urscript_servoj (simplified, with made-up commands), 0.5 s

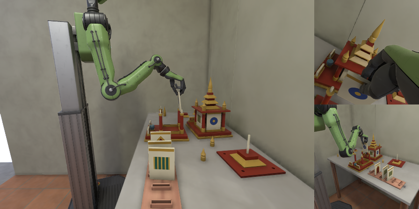R joints 2 12 125 -84 26, 490 -224 258, 16 5 -99, 93 -34 13, 3, tips 15 39 124, 24 57 125, 6 56 125, -10 37 62. Torso joints 857. Base. Camera 125 -987 354, 29 94 -19, 95 -30 -3
servoj([0.0420, 0.2166, 2.1794, -1.4658, 0.4573])
rq_move(248)
set_thumb([0.015, 0.039, 0.124])
set_index([0.024, 0.057, 0.125])
set_middle([0.006, 0.056, 0.125])
set_ring([-0.010, 0.037, 0.062])
set_torso([0.857])
set_base([0.000, 0.000, 0.0000])

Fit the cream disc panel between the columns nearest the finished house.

servoj([-0.0582, 0.1982, 1.9935, -1.1749, 0.4343])
rq_move(255)
set_thumb([0.018, 0.061, 0.115])
set_index([0.022, 0.047, 0.122])
set_middle([0.005, 0.045, 0.120])
set_ring([-0.010, 0.037, 0.063])
set_base([0.000, 0.000, 0.0001])
